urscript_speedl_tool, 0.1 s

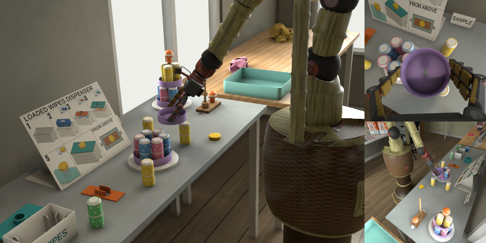R -80 740 1808, -61 79 4, 6 0 100, 115. Camera 901, -2 39 92, 100 5 0

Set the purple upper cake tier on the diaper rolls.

speedl(in_tool([0.014, -0.113, 0.030, 0.06, 0.04, -0.08]), a=5)
rq_move(37)
